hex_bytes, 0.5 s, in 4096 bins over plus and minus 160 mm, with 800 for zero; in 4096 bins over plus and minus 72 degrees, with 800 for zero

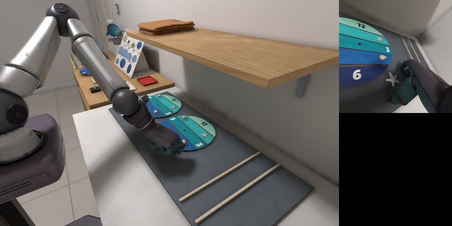R -27 467 498, -1 100 0, 99 0 -16, 23, tips 16 21 107, 17 72 108, 7 45 63, -10 43 56, -22 42 51. Base. Camera 492, -2 52 86, 100 4 0

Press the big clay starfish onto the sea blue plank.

8087FD7A97F3803800EBD800800800800800800800800800800800800800800800800800800
